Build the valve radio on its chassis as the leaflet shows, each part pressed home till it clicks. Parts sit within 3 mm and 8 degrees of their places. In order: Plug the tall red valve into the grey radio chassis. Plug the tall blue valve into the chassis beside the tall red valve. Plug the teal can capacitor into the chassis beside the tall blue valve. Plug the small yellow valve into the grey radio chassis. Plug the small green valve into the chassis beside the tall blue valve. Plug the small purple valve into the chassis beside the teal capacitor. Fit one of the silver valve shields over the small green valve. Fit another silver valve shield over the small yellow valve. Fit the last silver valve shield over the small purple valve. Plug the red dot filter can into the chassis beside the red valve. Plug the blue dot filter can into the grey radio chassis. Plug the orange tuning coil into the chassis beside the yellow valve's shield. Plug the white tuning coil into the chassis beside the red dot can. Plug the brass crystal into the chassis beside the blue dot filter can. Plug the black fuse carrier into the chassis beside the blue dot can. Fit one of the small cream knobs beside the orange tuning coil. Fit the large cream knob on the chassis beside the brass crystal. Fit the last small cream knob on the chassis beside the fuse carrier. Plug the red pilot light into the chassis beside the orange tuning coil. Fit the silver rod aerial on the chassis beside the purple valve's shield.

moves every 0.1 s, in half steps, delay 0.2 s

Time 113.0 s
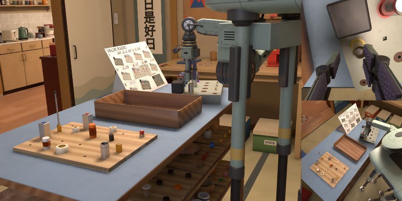C514 R544575654500600501549500587039e630529631

R448488404500504500500
R448492402498506500503
R450496405e446486525
R450498405498504502500e435502536
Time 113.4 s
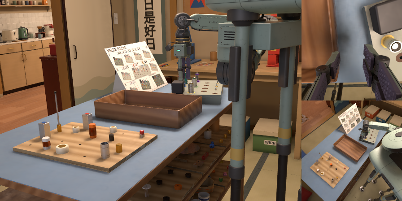C514 R534571635500600501551499586039e623521633

R448500404498506502500e422508542
R448500404e410504540
R448502402498504500500e396510541
R448504404498506500500e391500530
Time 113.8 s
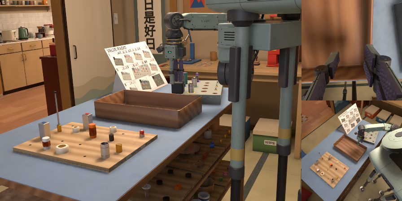C514 R523570615500600501555499584042e610518639

R448504404e384500523
R448504402500504502500e373508517
R448506404500504502500e368512509
R450508407498506502500e365516496
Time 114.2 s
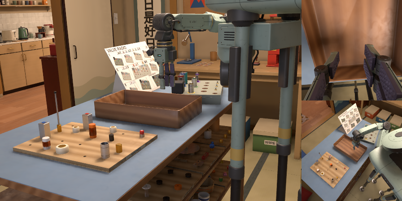C514 R512571595501600500557499582042e586518645

R448506404e369506483
R448506404498504500500e367510472
R448508402500506500500e374500459
R448510404500506502500e380506450
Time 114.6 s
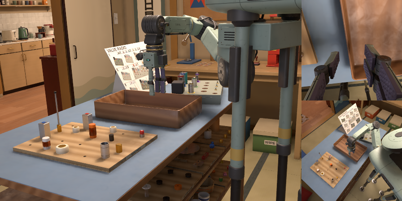C514 R502572575500600500560500580042e558520645

R450508407500504502500e388510445
R450508405498504502500e400502436
R450508407498504502500e412496430
R448508404500504502500e407518427
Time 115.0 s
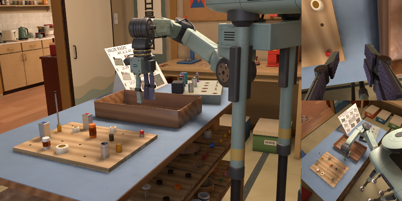C514 R491574554501600501563499578042e531521634

R448510404500504502500e412522422
R448514406498506502500e428508418
R448512406498506502500e439500413
R450512407e445504414
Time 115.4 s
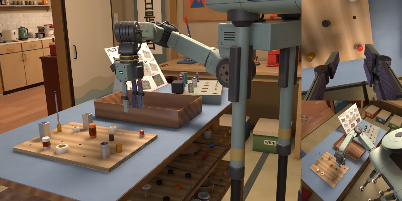C514 R480576534501600501565499576042e511523617

R448516406500504502500
R448520408
R451524413498504502500
R457530428
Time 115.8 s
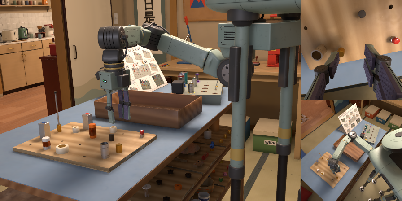C514 R470579513501600501568499573042e499523598

R472532454
R486528482
R494518499
hold
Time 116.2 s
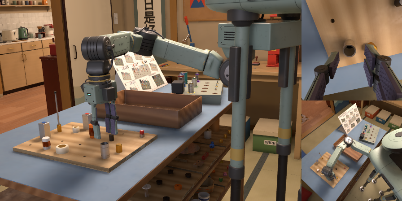C514 R462585498501600501569499572042e492527582

R500500502
hold
R500504500
R500528500
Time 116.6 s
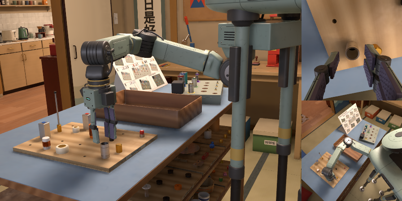C514 R461587497500600500569500572042e492528582

R500552500500502500492
R500550500
R500532502500500500500
R500514500
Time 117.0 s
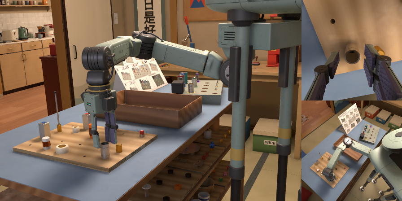C514 R461593497500600500570500572041e491530583

hold
hold
R502500500500500500466
hold
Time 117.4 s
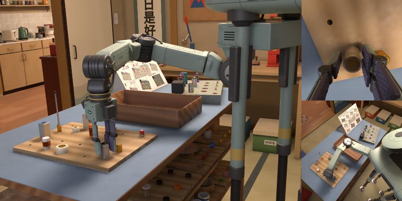C514 R461597497500600500570500572034e491532583

hold
hold
hold
hold
